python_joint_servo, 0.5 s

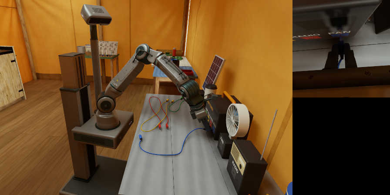R joints -23 35 -54 96 59 49 -64, 663 -119 49, 48 7 -88, 14 -99 0, 12. Torso joints 332. Base. Camera 549 -934 511, -22 90 -37, 97 25 2
arm.servo_j([-0.401, 0.612, -0.951, 1.672, 1.034, 0.854, -1.114])
arm.gripper.move(0.012)
torso.move(0.332)
base.move(0.000, 0.000, 0.000)

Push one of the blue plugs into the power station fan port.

arm.servo_j([-0.377, 0.646, -0.923, 1.619, 1.059, 0.847, -1.103])
arm.gripper.move(0.000)
base.move(0.000, 0.000, -0.001)
